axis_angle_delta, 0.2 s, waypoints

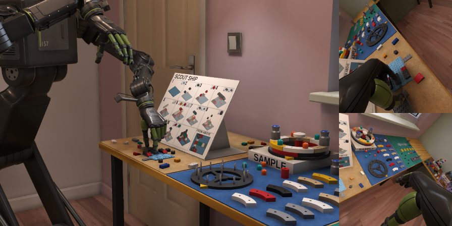R 491 -165 348, 0 0 -100, 100 0 0, 96, tips 15 -12 123, 21 106 124, 4 106 125, -13 107 122, -28 104 102. L 481 64 28, -2 2 -100, -87 50 3, 22, tips 15 -21 124, 15 -73 125, 7 -44 74, -10 -40 66, -21 -39 59. Base. Camera 1265 -1253 416, -47 87 -17, 88 47 -1

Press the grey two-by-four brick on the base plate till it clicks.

right position: 0.2 0.0 -0.1
left position: -0.3 0.9 -1.4; rotation: 0.57 0.82 0.10 1.5; gripper: 2.3; thumb: -0.1 0.0 0.0; index: 0.0 -0.1 0.1; middle: 0.0 0.0 0.0; ring: 0.0 0.0 0.0; little: -0.1 -0.1 -0.1
base: 0.0 0.0 0.0
